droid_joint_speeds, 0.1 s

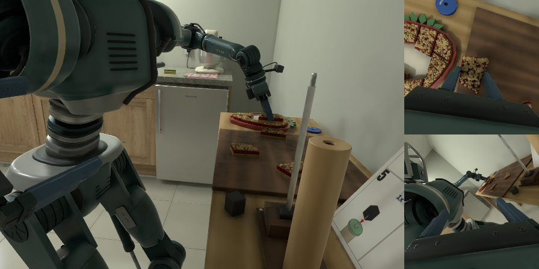R joints -32 24 60 129 -35 103 -21, 181 -292 221, 17 98 0, 79 -14 -60, 110. L joints 53 92 -64 127 -116 63 53, 401 400 85, 43 8 -90, 19 -98 0, 51. Torso joints 404. Base. Camera 397 -499 314, -23 91 -34, 96 26 5

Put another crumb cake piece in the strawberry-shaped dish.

[0.00, 0.00, 0.00, 0.00, 0.00, 0.00, 0.00, 0.00, -0.14, 0.52, -0.13, -0.43, 0.52, -0.65, -0.84, 0.58, 0.000, 0.000, 0.000, 0.00]
